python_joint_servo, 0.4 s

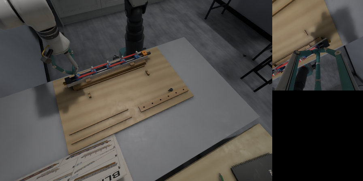R joints 95 95 -81 104 -88 96 -22, 401 -501 108, 0 0 -100, -85 -52 0, 0, tips 0 -3 199, 6 4 200, -5 5 199. Torso joints 249. Base. Camera 851 -419 607, -43 23 -87, 43 90 3
arm.servo_j([1.665, 1.656, -1.420, 1.818, -1.544, 1.683, -0.382])
arm.gripper.move(0.000)
arm.move_thumb(0.000, -0.003, 0.199)
arm.move_index(0.006, 0.004, 0.200)
arm.move_middle(-0.005, 0.005, 0.199)
torso.move(0.249)
base.move(0.000, 0.000, 0.000)

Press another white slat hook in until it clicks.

arm.servo_j([1.677, 1.593, -1.357, 1.940, -1.508, 1.752, -0.194])
arm.move_thumb(0.000, 0.002, 0.198)
arm.move_index(0.000, 0.000, 0.197)
arm.move_middle(0.001, -0.001, 0.197)
